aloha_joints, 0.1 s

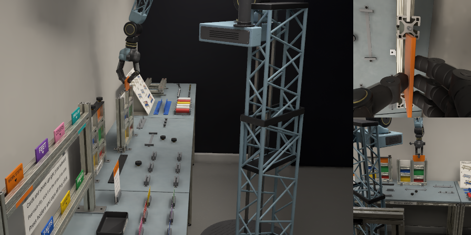R joints -14 56 7 102 -9 14 -17, 704 251 1126, 11 10 -99, 72 68 15, 2, tips 0 -16 176, 30 8 178, 0 9 178, -30 9 178. Torso joints 926. Base. Camera -1246 1716 1621, 70 -66 -28, -69 -73 1
[-0.251, 0.980, 0.125, 1.780, -0.164, 0.247, -0.288, 0.01, 0.000, -0.016, 0.176, 0.030, 0.008, 0.178, 0.000, 0.009, 0.178, -0.030, 0.009, 0.178, 0.926, 0.000, 0.000, 0.000]

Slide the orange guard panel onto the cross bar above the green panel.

[-0.255, 1.008, 0.121, 1.767, -0.165, 0.233, -0.288, 0.00, 0.000, -0.005, 0.171, 0.030, 0.001, 0.175, 0.000, 0.007, 0.177, -0.030, 0.002, 0.176, 0.926, 0.000, 0.000, 0.000]
